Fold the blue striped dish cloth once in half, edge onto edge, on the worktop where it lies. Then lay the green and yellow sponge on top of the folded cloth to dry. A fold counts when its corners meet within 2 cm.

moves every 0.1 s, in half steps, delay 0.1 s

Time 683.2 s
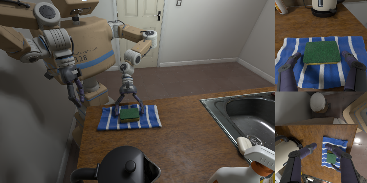C539 R443595349516596476494526596022t500480646i500519647e379516358 L491629367509562422401500489116t500567646i500434646e519568464

L503450507
L511436517
L521426529
L529424536
L530428537
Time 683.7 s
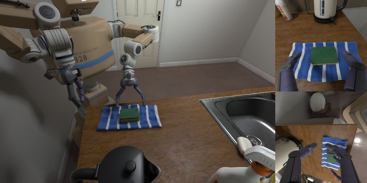C539 R443595349516596476494526596022t500480646i500519647e379516358 L494615371509562422401500489116t500567646i500434646e522558469

L525440531
L516458520500500500500
L507476512
hold
L500496503
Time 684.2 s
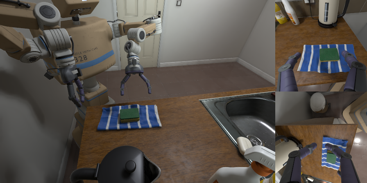C539 R443595349516596476494526596022t500480646i500519647e380516358 L499604376509562422401500489116t500567646i500434646e525552475

hold
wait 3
L500498500
hold
L500496500
L498496501
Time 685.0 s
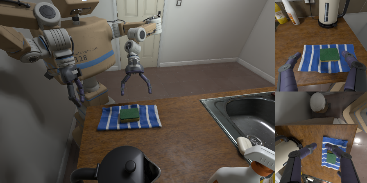C539 R443595349516596476494526596022t500480646i500519647e380516358 L499604376509562422401500489116t500567646i500434646e525552475

hold
hold
hold
hold
hold
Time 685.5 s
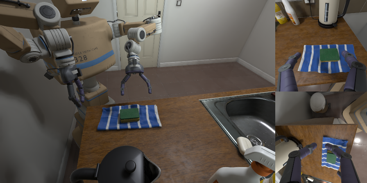C539 R443595349516596476494526596022t500480646i500519647e379516358 L499604376509562422401500489116t500567646i500434646e525552475

hold
hold
hold
hold
hold
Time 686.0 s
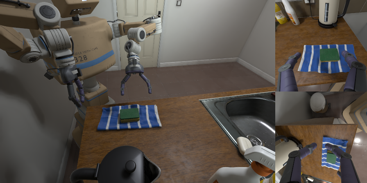C539 R443595349516596476494526596022t500480646i500519647e379516358 L499604376509562422401500489116t500567646i500434646e525552475

done
